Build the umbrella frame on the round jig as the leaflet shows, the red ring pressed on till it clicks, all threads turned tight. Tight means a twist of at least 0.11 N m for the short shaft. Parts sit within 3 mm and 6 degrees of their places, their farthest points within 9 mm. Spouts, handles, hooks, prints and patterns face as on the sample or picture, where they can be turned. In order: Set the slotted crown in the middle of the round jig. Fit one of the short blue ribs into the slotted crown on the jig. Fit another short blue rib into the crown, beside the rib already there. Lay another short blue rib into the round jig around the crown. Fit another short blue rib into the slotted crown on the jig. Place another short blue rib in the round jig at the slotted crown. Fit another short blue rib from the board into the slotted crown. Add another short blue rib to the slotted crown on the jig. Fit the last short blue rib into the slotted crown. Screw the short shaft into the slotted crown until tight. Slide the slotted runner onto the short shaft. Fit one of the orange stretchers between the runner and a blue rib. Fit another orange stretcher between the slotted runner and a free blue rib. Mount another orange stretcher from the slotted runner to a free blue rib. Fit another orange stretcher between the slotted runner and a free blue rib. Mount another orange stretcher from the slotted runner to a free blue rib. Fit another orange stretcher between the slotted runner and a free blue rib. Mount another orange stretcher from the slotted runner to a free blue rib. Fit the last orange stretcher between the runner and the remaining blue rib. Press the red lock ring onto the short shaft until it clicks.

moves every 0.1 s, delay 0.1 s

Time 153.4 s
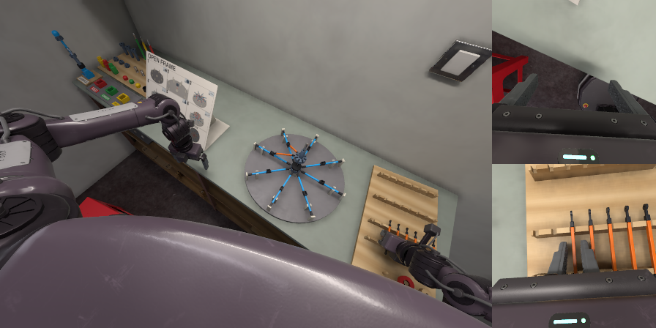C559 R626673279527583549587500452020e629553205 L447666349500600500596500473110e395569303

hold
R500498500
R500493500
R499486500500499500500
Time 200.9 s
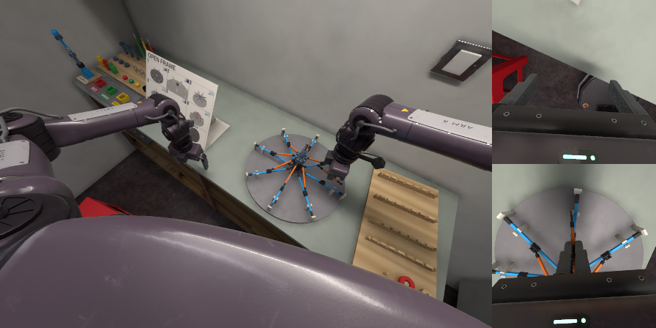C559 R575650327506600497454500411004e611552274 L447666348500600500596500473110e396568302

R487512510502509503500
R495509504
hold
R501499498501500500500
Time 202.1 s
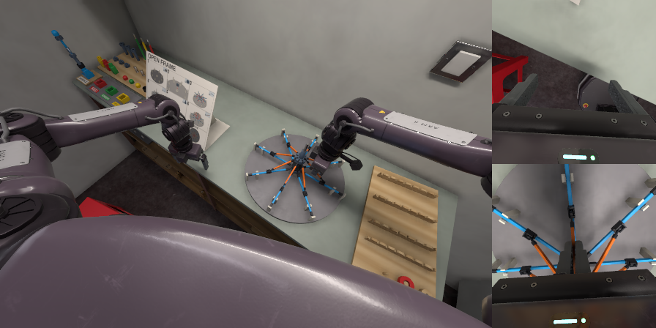C559 R567658333500600500440500420004e606558277 L447666348500600500596500473110e396568303

R500503498
hold
hold
R501500499
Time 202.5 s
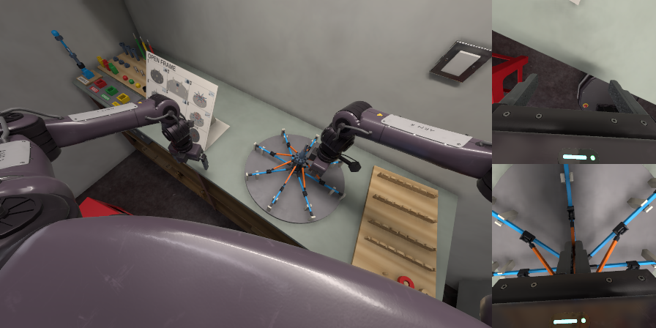C559 R567659333500600500440500420004e606559278 L447666348500600500596500473110e395568303

hold
hold
R500494499
R501488498
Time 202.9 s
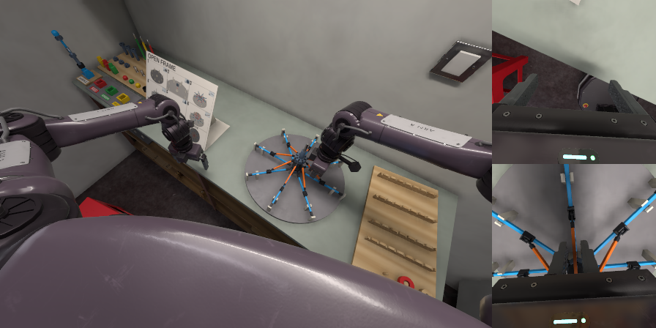C559 R567660333500600500440500420020e606559277 L447666348500600500596500473110e396568303

R504483494
R508481488500500500540
R516488475500499500500
R525498462500498500500
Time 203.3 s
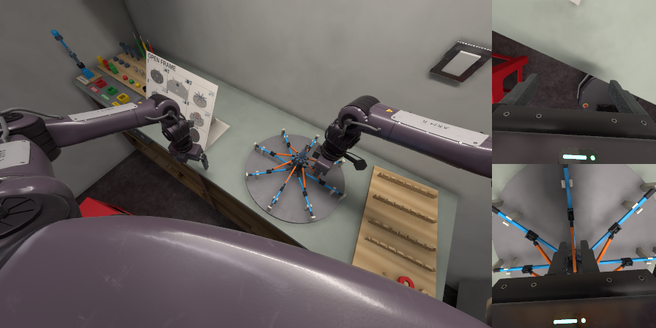C559 R569653331500600500440500420020e609556275 L447666348500600500596500473110e396568302

R533504452500498500500e530496462
R537506445500498500500e531494453
R537506443500498501500
R537506443500497500500
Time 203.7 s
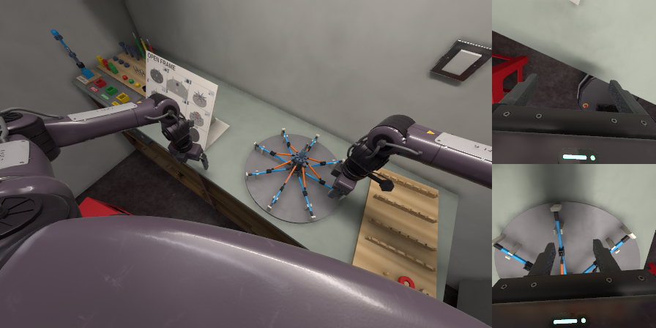C559 R582653311500600501442501418060e622554257 L447666348500600500596500473110e395568303

R537506444500497500500
R537506443499498500500
R537506443499498500500
R537506444500498500500
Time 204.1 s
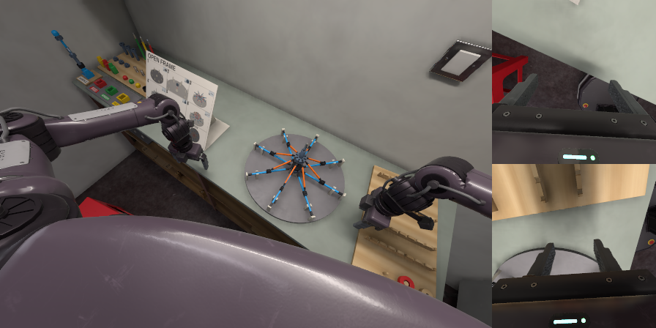C559 R598656287500600500446500416060e631553229 L447666348500600500596500473110e395568303

R538505444500498500500
R537505443500498500500
R535506445500498500500
R534508448500498499500e482493454
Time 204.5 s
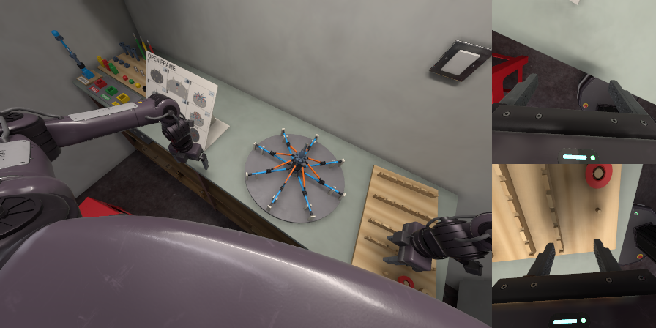C559 R614659263499600501448500414060e628550200 L447666348500600500596500473110e395568303

R527513459500498499500e487496471
R518520472500498500500e496499490
R510517484
R504509494
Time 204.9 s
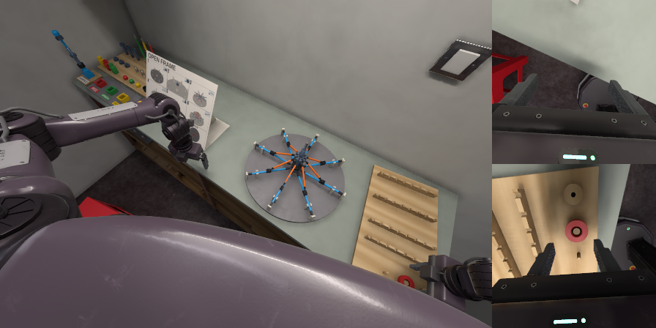C559 R626665245499600501451500413060e622547187 L447666349500600500596500473110e395568304

hold
R499500499
hold
hold
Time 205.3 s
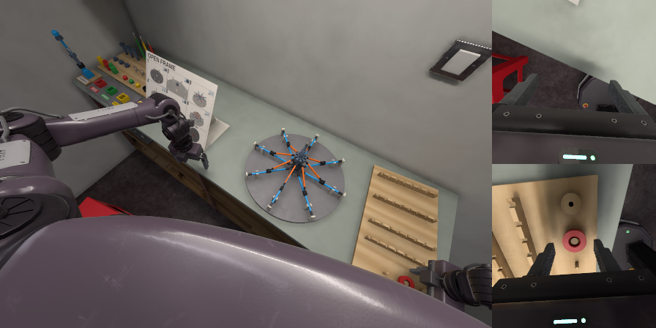C559 R627667243499600500451500413060e622547187 L447666349500600500596500473110e395568303

R500502500
R500506500
R499512499
R499514499
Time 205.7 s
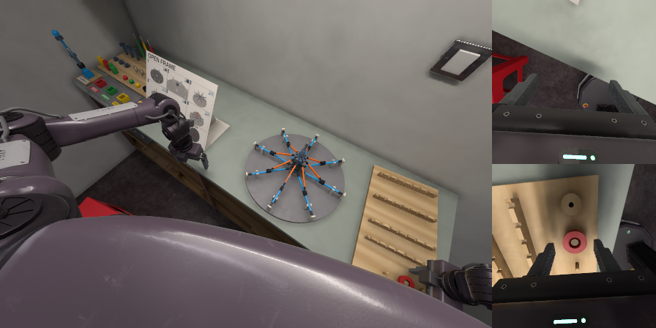C559 R627669243500600501451500413060e623548189 L447666349500600500596500473110e395568304

R500510499
R499504499500500500460
R499501499500500500460
R499500499500500500460
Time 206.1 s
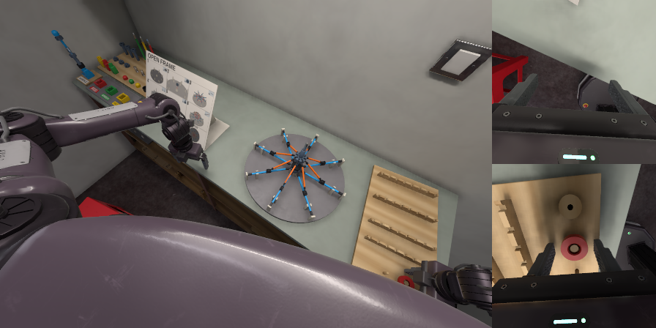C559 R627673243499600500451500413060e624548192 L447666349500600500596500473110e395568303

R499499500
hold
hold
R500499499500500499460
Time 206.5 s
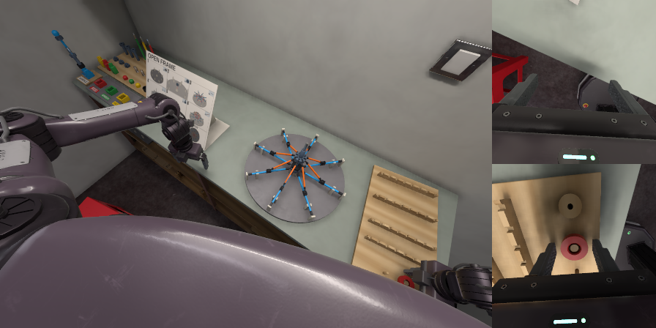C559 R627674243499600500451500413049e625548192 L447666349500600500596500473110e395568304

R500499499500500499460
R499498499500500500490
R499493499500500500490
R499485501500500500490
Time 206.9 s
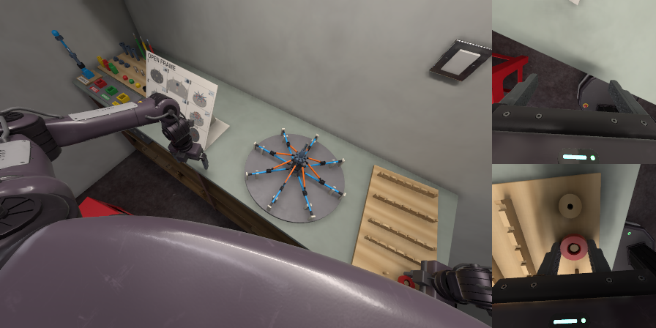C559 R627673243500600500451500413041e624548192 L447666349500600500596500473110e395568304

R495474505
R489467513
R479469526500501500500
R471475538500502500500
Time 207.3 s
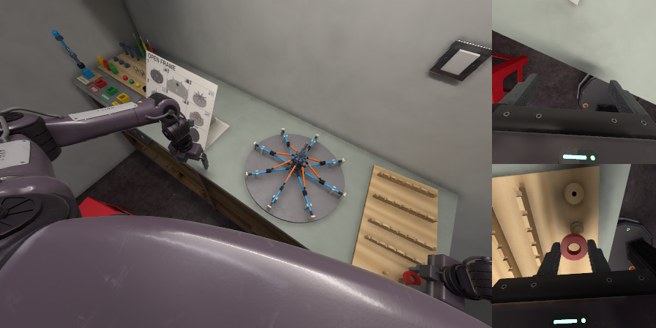C559 R624662248500600500451500413041e622547188 L447666349500600500596500473110e395568304

R465478547500502500500
R462478551
R461478551500502500500
R460477551e512502564
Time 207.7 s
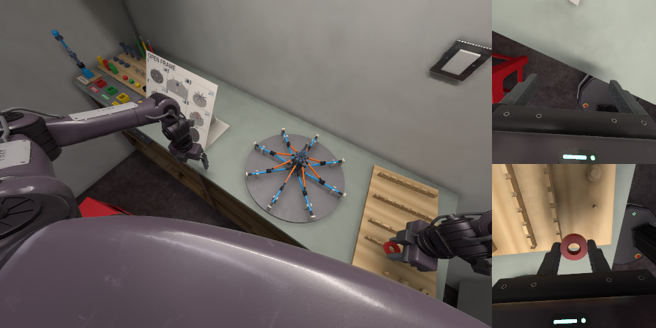C559 R609652268500600500449500414041e628550202 L447666349500600500596500473110e395568303

R460477551500502500500e506497569
R461476552500502500500
R460477551500502501500
R459477552500502501500e484486569 Le501500501
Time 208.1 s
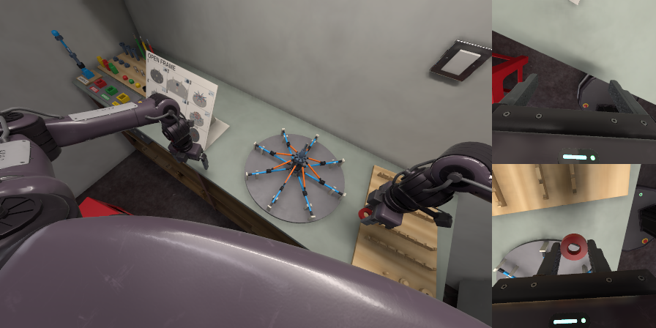C559 R592642291500600500446500416041e631549230 L447666348500600500596500473110e395568303

R460477552500502501500e476471568
R461476552501502500500e468466564
R461477551501502500500e462468557
R460477551e457474552
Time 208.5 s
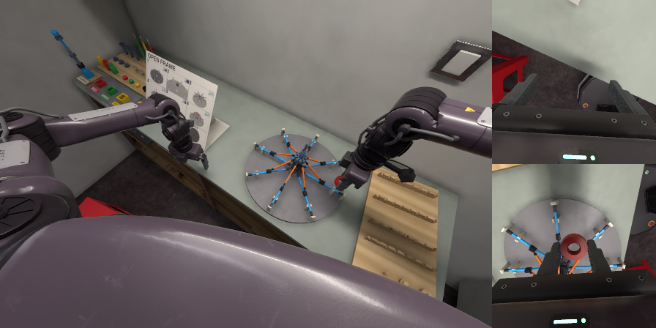C559 R574632315500600500444500417041e621539258 L447666348500600500596500473110e395568303

R462477550500501500500e453477546
R464479548501502500500e453485540
R469485540501502500500
R476492529
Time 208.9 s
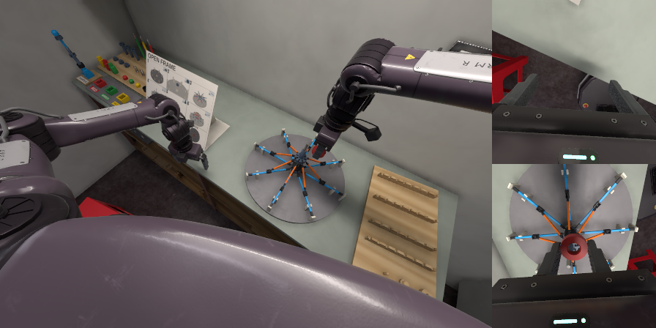C559 R558623337500600500441500419041e603529278 L447666348500600500596500473110e396568302

R487498517
R496501507
R500502500
hold
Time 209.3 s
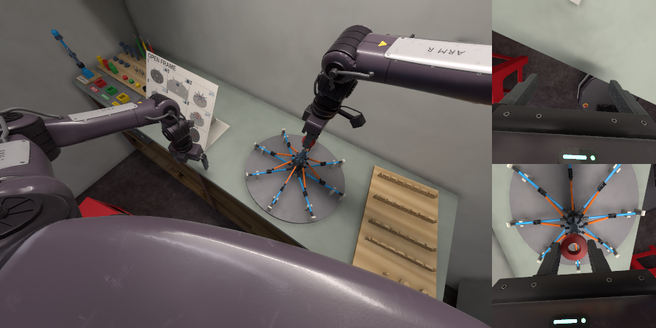C559 R553622344500600500441500419041e594530285 L447666348500600500596500473110e396568302

hold
hold
hold
hold
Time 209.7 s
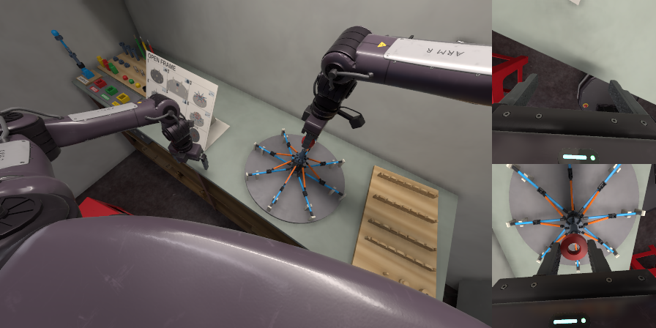C559 R553623344500600500441500419041e593530285 L447666348500600500596500473110e396568303

R502499498
R502499497
hold
hold
R501499499500501500500
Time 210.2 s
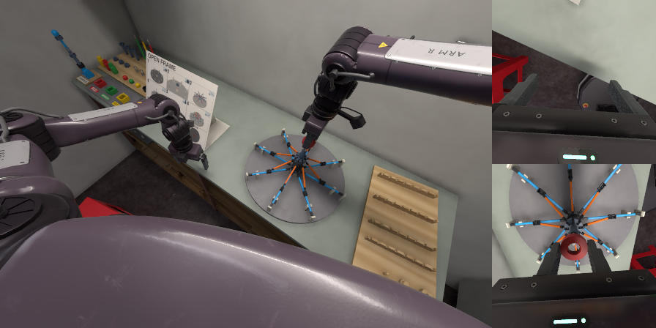C559 R553623343500600500441500419041e594530285 L447666348500600500596500473110e396568303

hold
R501501499
R501503499
R501507499500500501500
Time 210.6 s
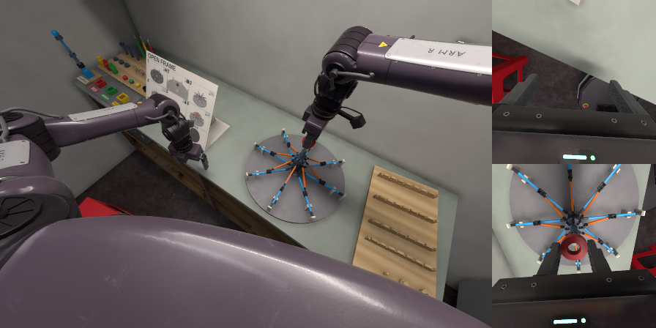C559 R554623343500600500440500420041e594530285 L447666348500600500596500473110e396568303

R501513498
R501519498
R501524499
R500525499
